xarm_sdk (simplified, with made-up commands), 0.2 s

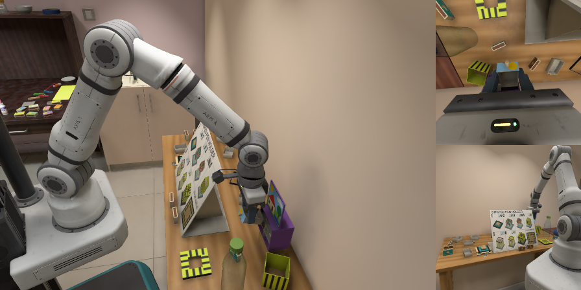R 465 -319 154, 4 -1 -100, 36 93 1, 41. Base. Camera 90 -715 734, 46 70 -55, 84 -54 3
arm.set_servo_cartesian([464.9, -319.0, 153.7, 179.6, 2.5, 158.9])
arm.set_gripper_position(317)
base.move(0.0, 0.0, 0.0)

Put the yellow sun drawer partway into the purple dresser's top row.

arm.set_servo_cartesian([472.1, -321.7, 156.4, 179.6, 2.5, 158.9])
arm.set_gripper_position(300)
base.move(0.2, 0.0, 0.0)
